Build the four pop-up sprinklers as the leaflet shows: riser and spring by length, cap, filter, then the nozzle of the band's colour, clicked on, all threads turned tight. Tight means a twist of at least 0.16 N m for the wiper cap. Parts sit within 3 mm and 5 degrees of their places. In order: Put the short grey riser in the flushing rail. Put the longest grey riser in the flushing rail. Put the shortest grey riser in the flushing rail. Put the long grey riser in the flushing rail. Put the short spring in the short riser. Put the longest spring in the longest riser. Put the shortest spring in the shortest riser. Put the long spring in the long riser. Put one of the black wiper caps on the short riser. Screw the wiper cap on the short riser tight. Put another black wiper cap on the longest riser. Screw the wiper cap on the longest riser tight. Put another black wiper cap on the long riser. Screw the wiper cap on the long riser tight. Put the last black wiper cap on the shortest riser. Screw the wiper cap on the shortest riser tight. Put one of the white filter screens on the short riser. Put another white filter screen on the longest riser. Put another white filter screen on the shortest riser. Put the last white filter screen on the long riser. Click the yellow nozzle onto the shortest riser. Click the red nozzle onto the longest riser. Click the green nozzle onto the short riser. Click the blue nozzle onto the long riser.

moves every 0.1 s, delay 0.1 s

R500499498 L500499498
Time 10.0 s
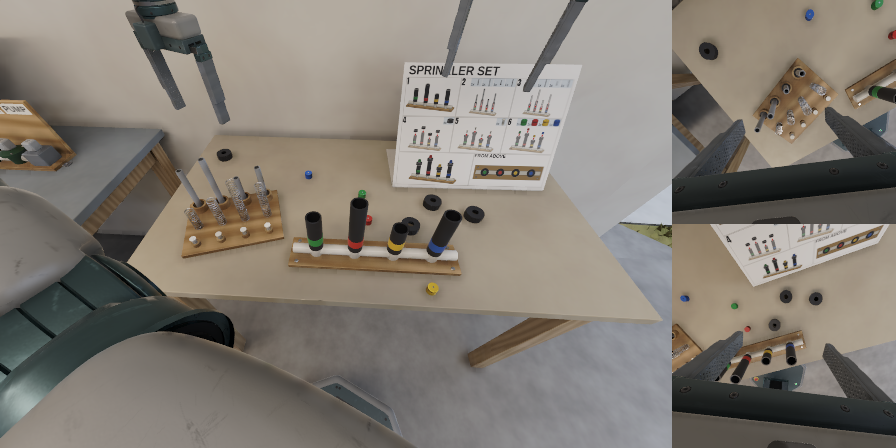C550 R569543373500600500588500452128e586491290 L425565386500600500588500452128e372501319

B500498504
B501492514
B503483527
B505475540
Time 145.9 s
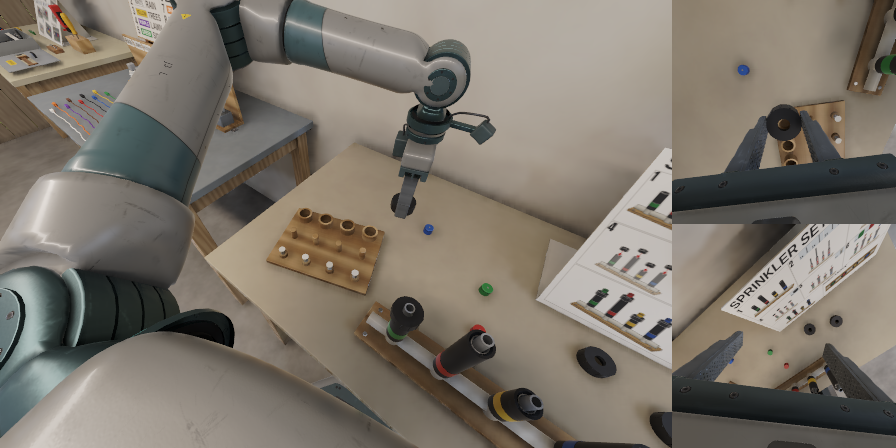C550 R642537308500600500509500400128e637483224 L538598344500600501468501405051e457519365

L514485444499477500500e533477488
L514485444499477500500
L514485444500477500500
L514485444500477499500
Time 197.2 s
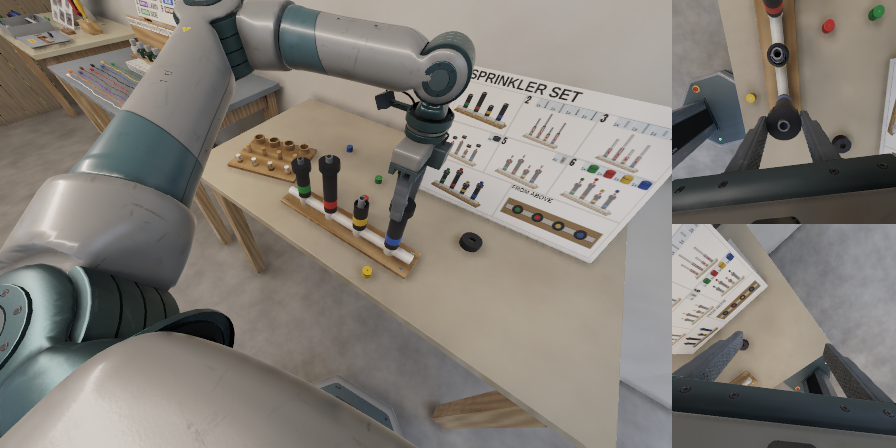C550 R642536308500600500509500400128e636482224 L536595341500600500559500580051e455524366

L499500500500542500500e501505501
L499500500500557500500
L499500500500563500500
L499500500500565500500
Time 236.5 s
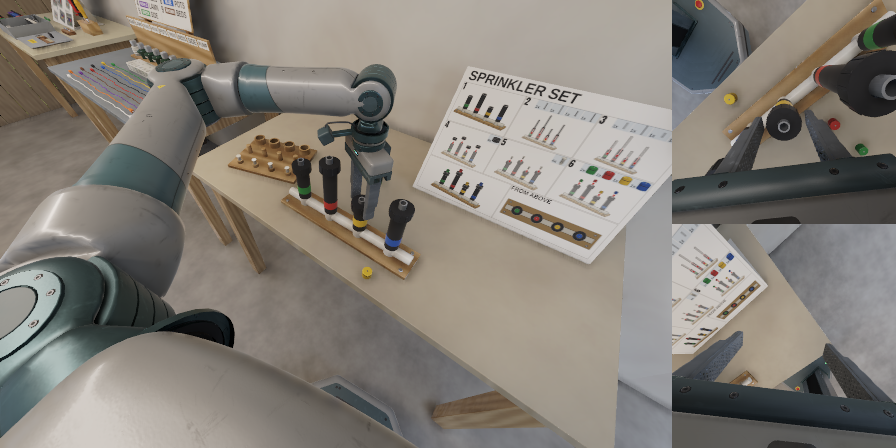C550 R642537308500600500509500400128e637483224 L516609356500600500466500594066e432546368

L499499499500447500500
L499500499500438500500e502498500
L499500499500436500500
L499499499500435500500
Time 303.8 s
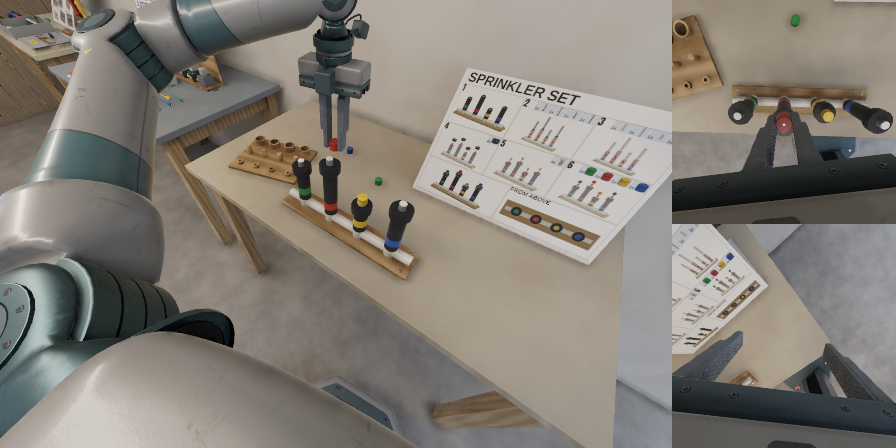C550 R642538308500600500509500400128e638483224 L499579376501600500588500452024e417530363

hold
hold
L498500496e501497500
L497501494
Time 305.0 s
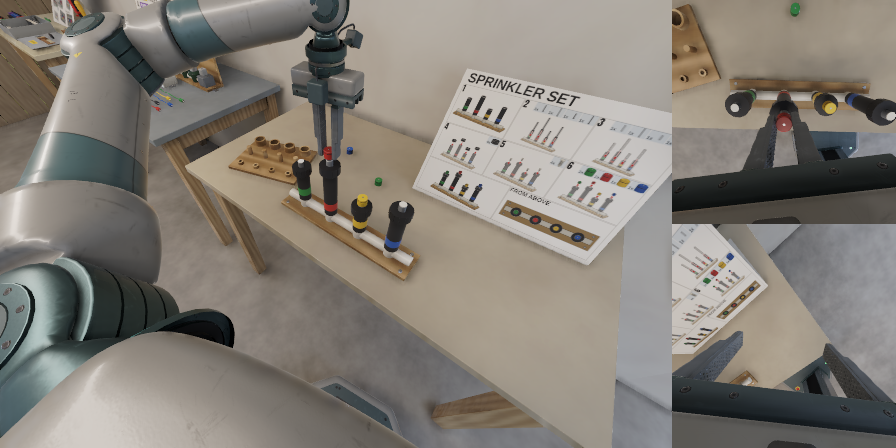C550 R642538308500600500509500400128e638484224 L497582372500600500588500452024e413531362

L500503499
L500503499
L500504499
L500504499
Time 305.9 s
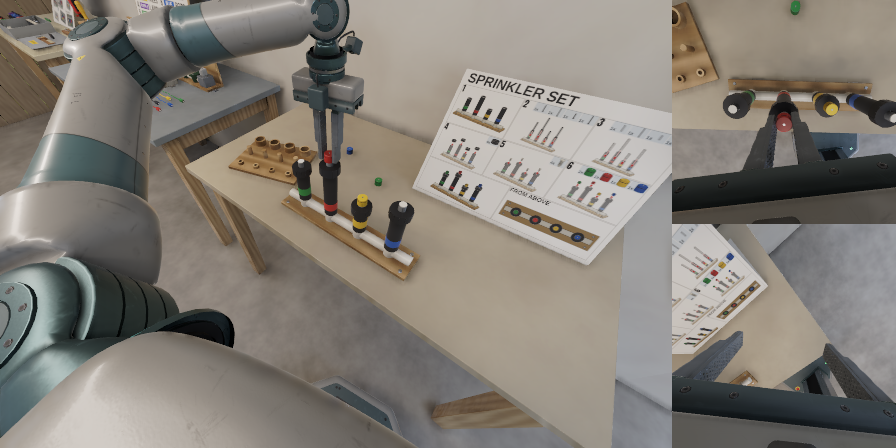C550 R642538309500600500509500400128e638484224 L497584372500600500588500452024e413532362

L499508499
L500509499
hold
L499508500
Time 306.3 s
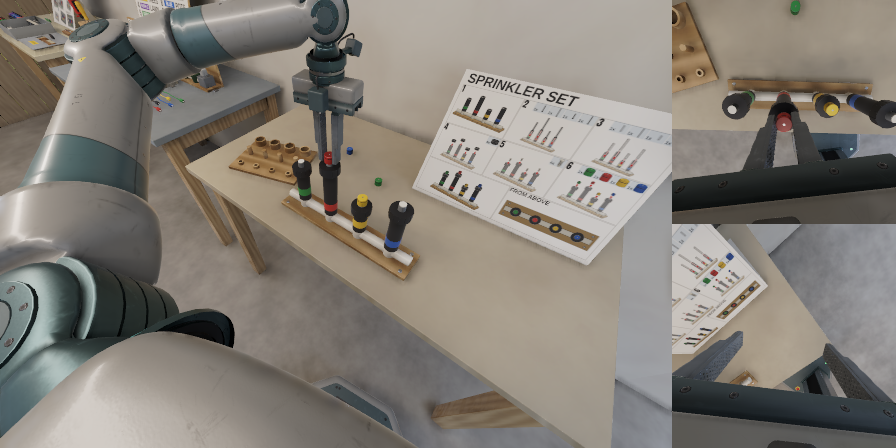C550 R642538309500600500509500400128e638484224 L497585372501600500588500452024e413533362

hold
hold
L499501499
L499498499
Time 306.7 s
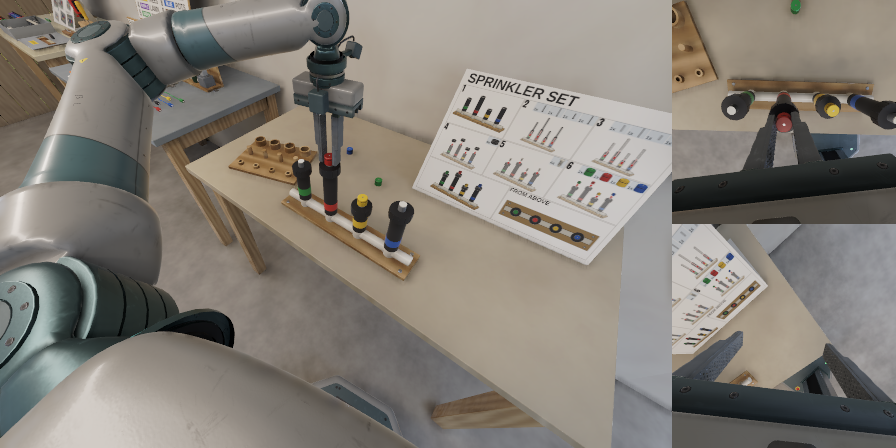C550 R642538309500600500509500400128e638484224 L497586372501600500588500452024e413533362

L499496499
L500495499
L500495499
hold
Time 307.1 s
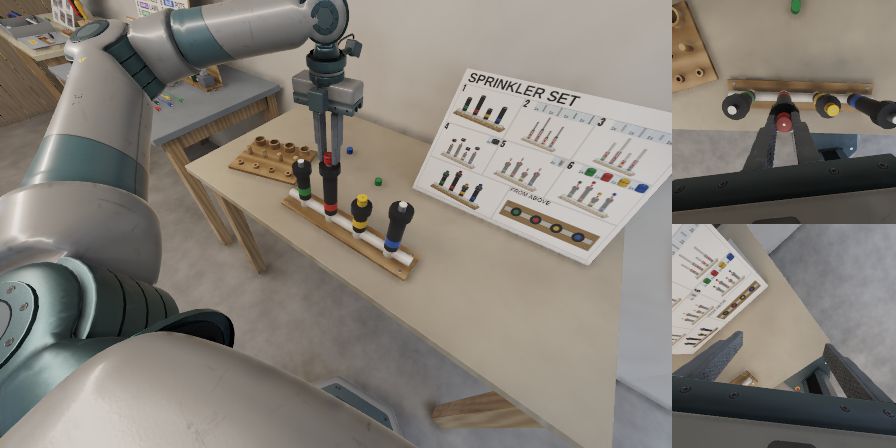C550 R642538308500600500509500400128e638483224 L497585372500600500588500452024e413532362

hold
hold
L499498499500500500518
hold
hold
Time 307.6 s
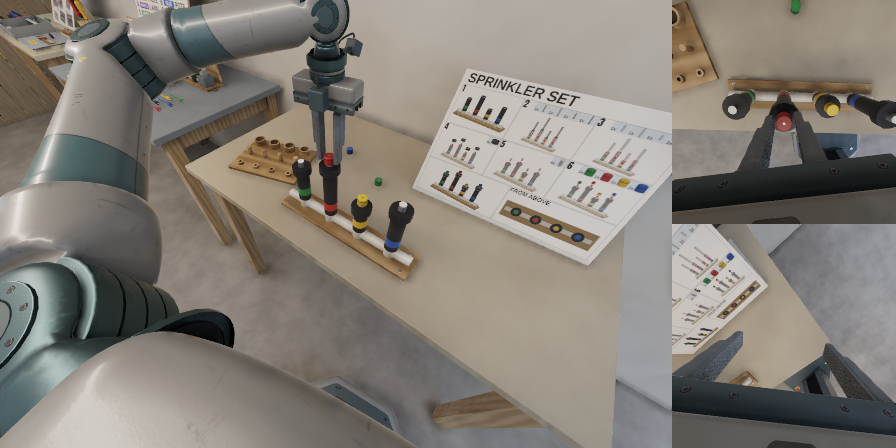C550 R642538308500600500509500400128e638483224 L497585372500600500588500452042e413532362

hold
L500493499
L500482499
L504478503
L509485509
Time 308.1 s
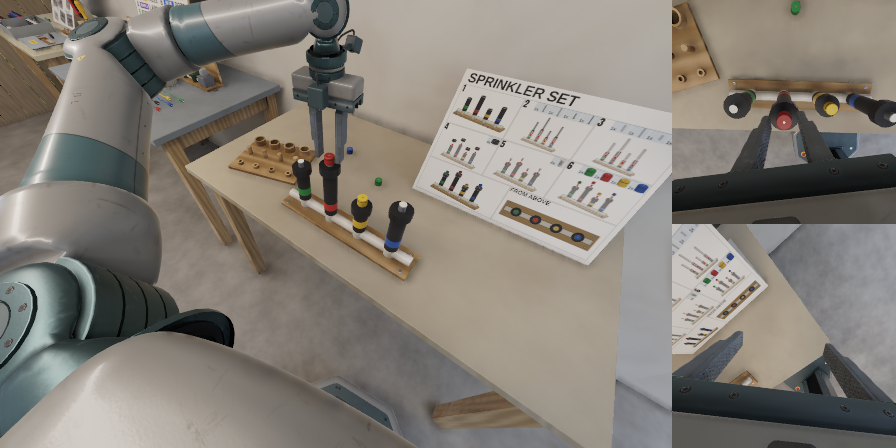C550 R642538308500600500509500400128e638484224 L497583372500600500588500452042e413531362

L519499519500500500506
L529514530e532502510
L537525537e540507512
L541532541
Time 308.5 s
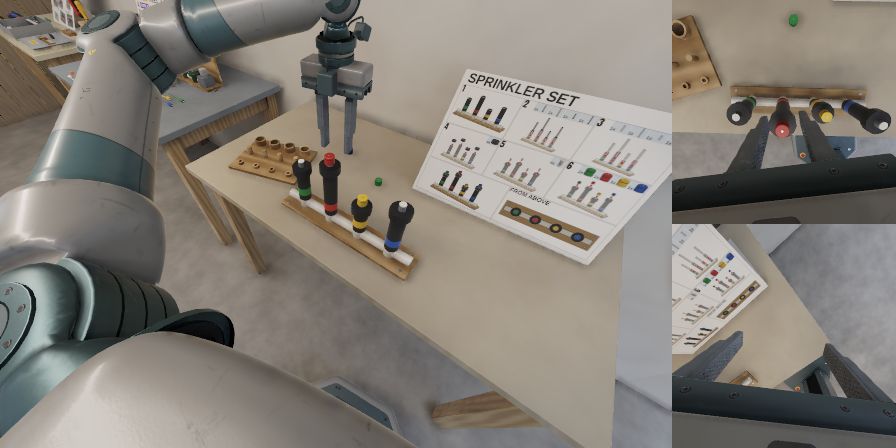C550 R642538309500600500509500400128e638484224 L502581378500600499588499453048e420530364

L541535542
L541537542
L539539541
L539542540
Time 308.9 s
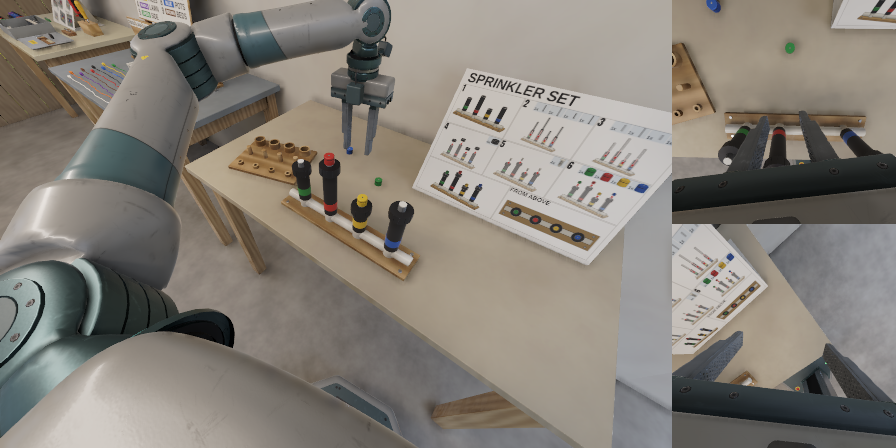C550 R642538308500600500509500400128e637483223 L516592392500600499588499453048e435535368

L537545539
L535549536e550525501
L530553531e547526499
L524557526
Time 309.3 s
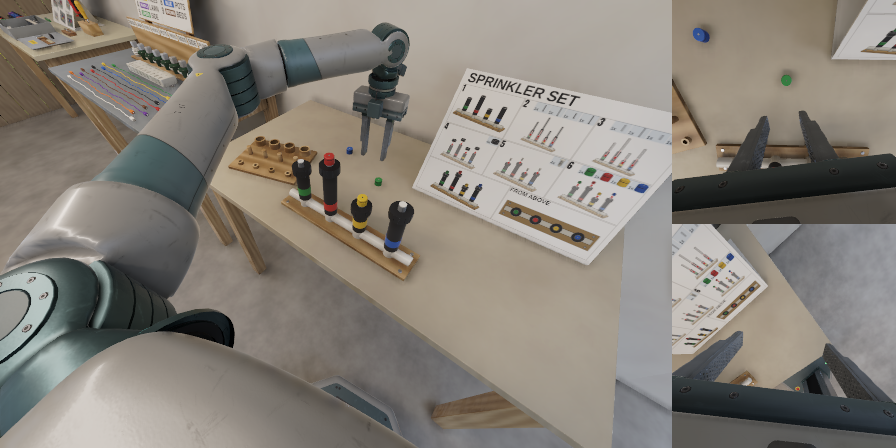C550 R642538308500600500509500400128e637483223 L529607405500600498588499453048e452543369

L517555518
L509548511
L503534505
L500518501
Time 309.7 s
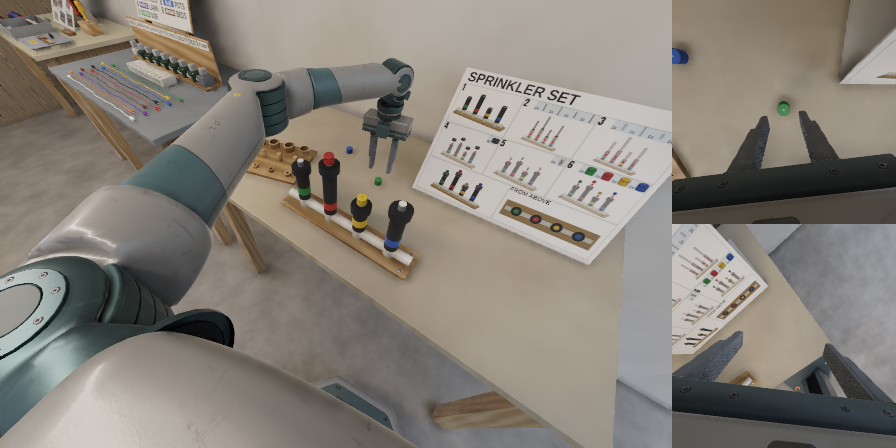C550 R641538308500600500509500400128e637483223 L536625413500600499588500452048e464552368

hold
hold
hold
hold
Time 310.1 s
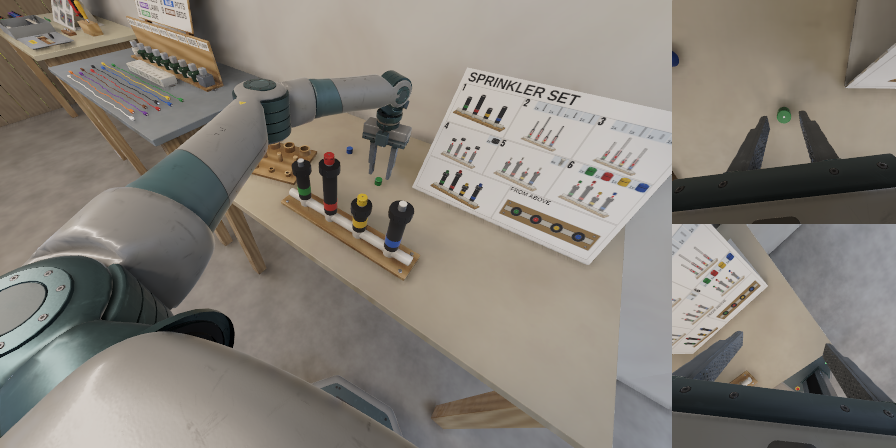C550 R641538308500600500509500400128e637483223 L537630413500600500588500452048e464555368

L499508500
L499517499
L499522499
L499520499
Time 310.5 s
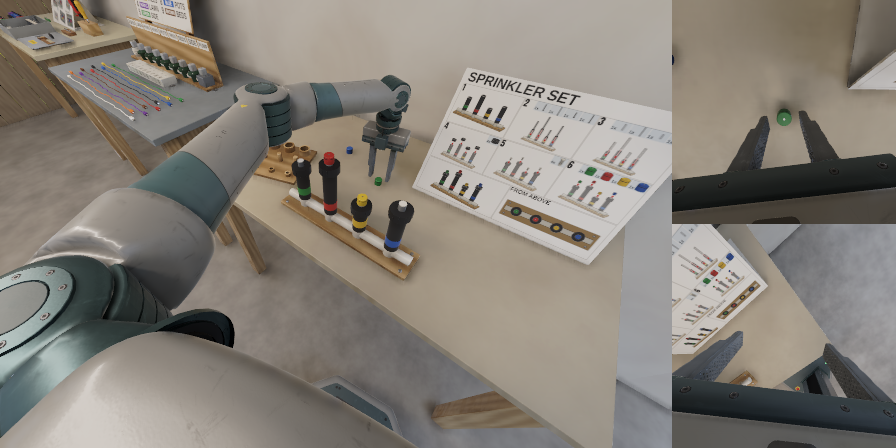C550 R642538308500600500509500400128e637483223 L537634413500600500588500452048e465556368

L499513499
hold
hold
hold
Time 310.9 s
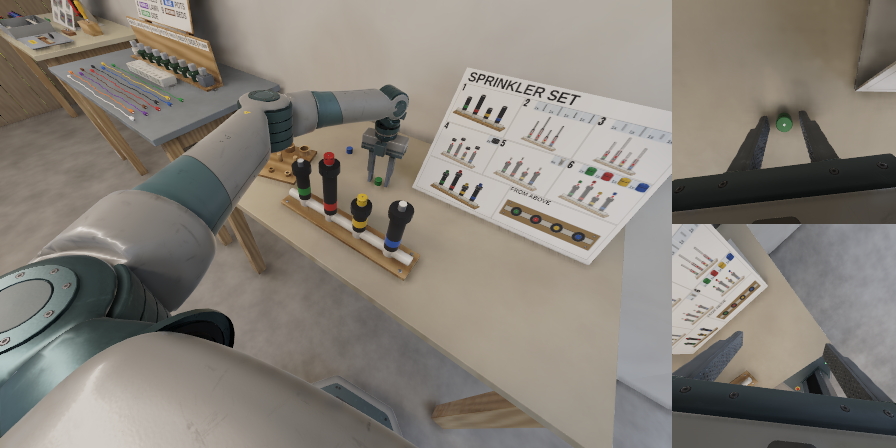C550 R641538308500600500509500400128e637483223 L537638413500600500588500452048e465559367

L499499499500501500460
L499499499500500500460
L499499499500500500460
hold
hold
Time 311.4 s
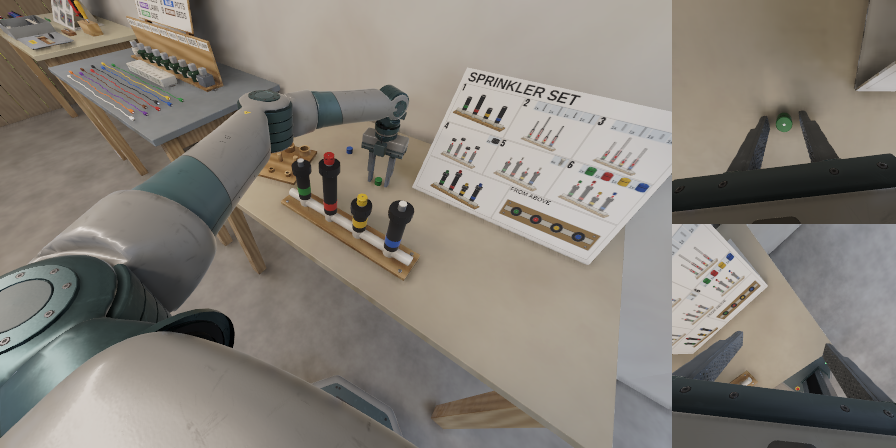C550 R642538308500600500509500400128e637483223 L537638413500600500588500452044e465559367

L499499499500500500460
L499499499500500500490
L499499499500500500490
L499497499500500500490
L499486499e503491500
L497472498
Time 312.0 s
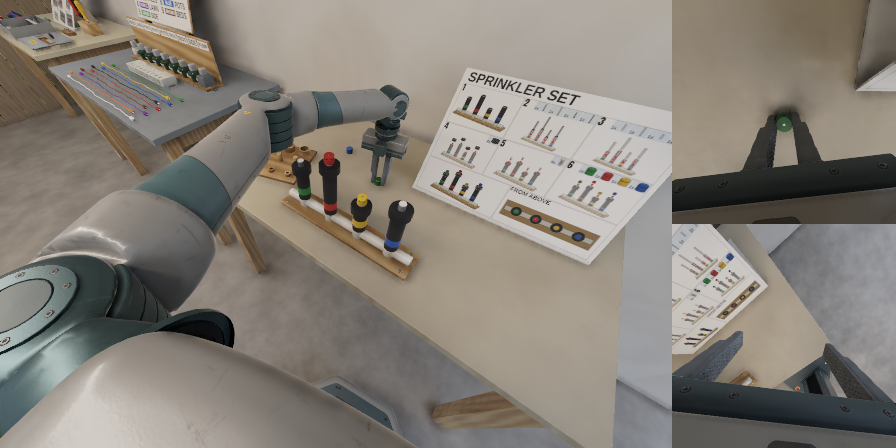C550 R642538308500600500509500400128e637483223 L537638413500600500588500452024e465559367

L487459495
L475453490500500500500
L463451486
L455453482
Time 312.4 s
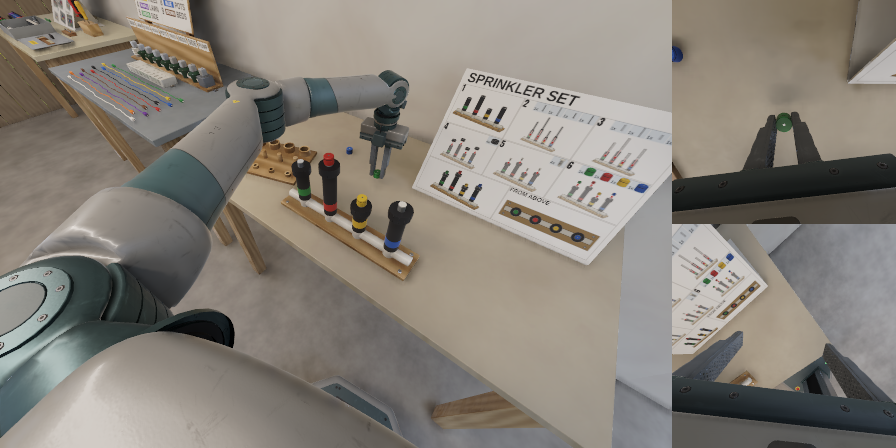C550 R641539308500600500509500400128e637483223 L533628412500600501588500452024e459553369

L449457480e445476499
L446459478
L445462477
L444463477
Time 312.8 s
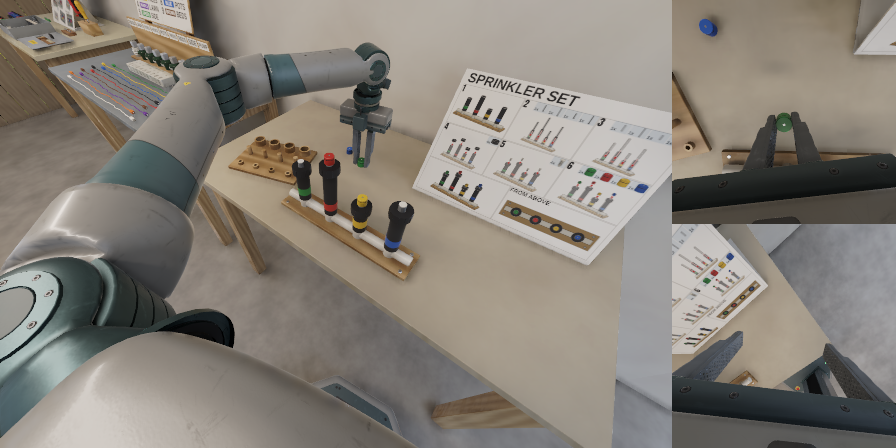C550 R642538308500600500509500400128e637483223 L518612406501600501588500452024e440545369

L443465477
L442467477
L442469477
L444472477
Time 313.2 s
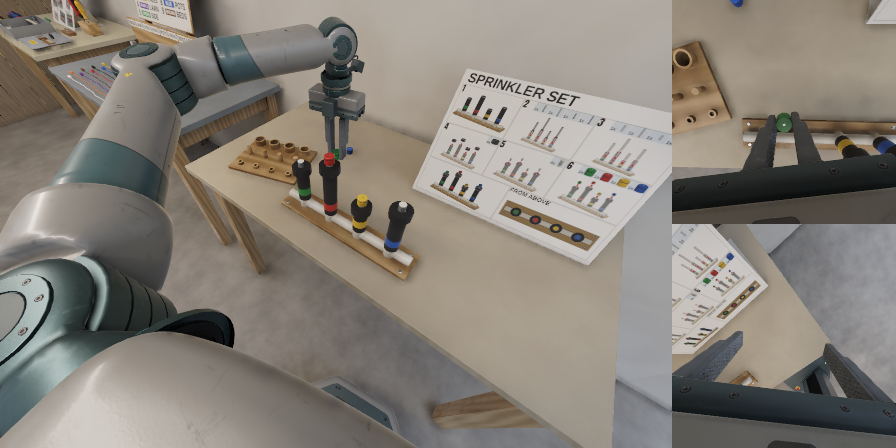C550 R642538308500600500509500400128e638484223 L499600399501600501588500452024e420540365

L452478480
L462486484e469496486
L477493490e484496492
hold
